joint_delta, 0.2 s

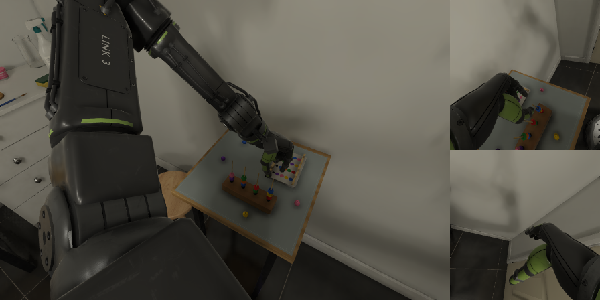R joints 92 60 -58 114 -105 97 -132, 465 -266 394, 0 0 -100, 100 0 0, 96, tips 15 -12 123, 21 106 124, 4 106 125, -13 107 122, -28 104 102. L joints -32 129 2 127 40 -13 89, 410 266 176, -5 -15 -99, -97 25 1, 15, tips 16 -25 125, 15 -68 126, 6 -43 72, -10 -41 63, -22 -39 58. Torso joints 445. Base. Head 51 46. Camera 73 63 635, 43 55 -72, 78 -62 0

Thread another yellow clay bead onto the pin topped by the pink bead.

L499500500500500500500500t500499500i500500500m499500501r500500502l501500502 B500500500 E499500
